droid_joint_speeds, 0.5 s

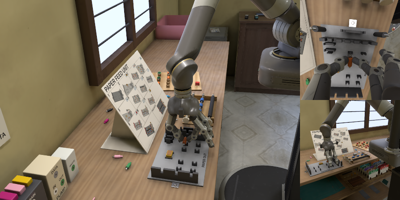R joints -34 42 20 106 -31 42 -134, 391 405 54, -4 0 -100, -99 -15 4, 8, tips 0 -16 176, 30 94 176, 0 16 178, -30 98 175. Torso joints 783. Base. Camera 146 1275 686, 35 -81 -46, -93 -37 -6

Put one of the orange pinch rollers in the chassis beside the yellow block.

[-0.01, 0.04, -0.01, -0.01, -0.01, -0.03, 0.01, 1.00, 0.000, 0.000, 0.000, 0.000, 0.000, 0.000, 0.000, 0.000, 0.000, 0.000, 0.000, 0.000, 0.000, 0.000, 0.000, 0.000]
